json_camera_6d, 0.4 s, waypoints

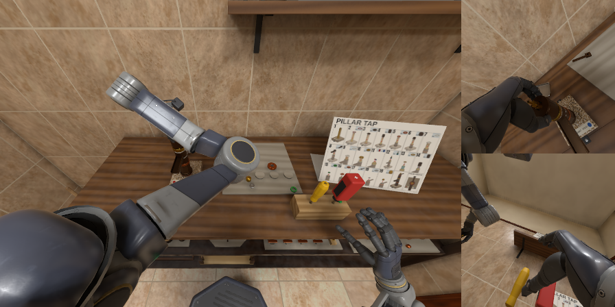R 332 195 428, -46 -67 59, -5 -64 -77, 96, tips 15 -12 123, 21 106 124, 4 106 125, -13 107 122, -28 104 102. L -214 -74 587, -1 72 70, -11 69 -71, 41, tips 21 -18 124, 23 -74 125, 5 -72 125, -10 -41 57, -22 -41 52. Base. Head 18 44. Camera 613, 0 -72 -70
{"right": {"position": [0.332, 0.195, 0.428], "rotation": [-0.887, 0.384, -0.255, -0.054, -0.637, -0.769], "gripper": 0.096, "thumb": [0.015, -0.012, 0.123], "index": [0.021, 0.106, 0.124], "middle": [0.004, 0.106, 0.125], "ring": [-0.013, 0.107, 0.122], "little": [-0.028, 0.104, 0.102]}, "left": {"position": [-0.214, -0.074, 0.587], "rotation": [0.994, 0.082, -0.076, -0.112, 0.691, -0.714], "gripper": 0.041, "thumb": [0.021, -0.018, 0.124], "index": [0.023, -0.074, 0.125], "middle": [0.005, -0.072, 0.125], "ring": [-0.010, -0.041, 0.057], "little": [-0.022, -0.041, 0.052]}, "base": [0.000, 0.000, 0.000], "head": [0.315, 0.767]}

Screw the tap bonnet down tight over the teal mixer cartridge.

{"right": {"position": [0.332, 0.195, 0.428], "rotation": [-0.887, 0.384, -0.255, -0.055, -0.637, -0.769], "gripper": 0.096, "thumb": [0.015, -0.012, 0.123], "index": [0.021, 0.106, 0.124], "middle": [0.004, 0.106, 0.125], "ring": [-0.013, 0.107, 0.122], "little": [-0.028, 0.104, 0.102]}, "left": {"position": [-0.214, -0.074, 0.587], "rotation": [0.986, 0.117, -0.117, -0.166, 0.686, -0.709], "gripper": 0.026, "thumb": [0.010, -0.038, 0.119], "index": [0.023, -0.064, 0.123], "middle": [0.006, -0.063, 0.122], "ring": [-0.011, -0.043, 0.056], "little": [-0.022, -0.042, 0.051]}, "base": [0.000, 0.000, 0.000], "head": [0.314, 0.767]}
